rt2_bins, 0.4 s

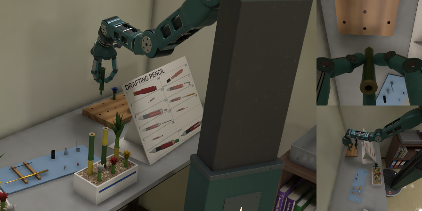R 648 119 192, 0 0 -100, -100 1 0, 14, tips 0 -16 152, 14 8 151, -12 7 151. Base. Camera -1099 755 988, 80 -41 -43, -41 -91 10

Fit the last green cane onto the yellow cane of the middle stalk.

0 67 152 145 126 132 139 255 128 130 127 127 127 127 130 127 127 128 128 128
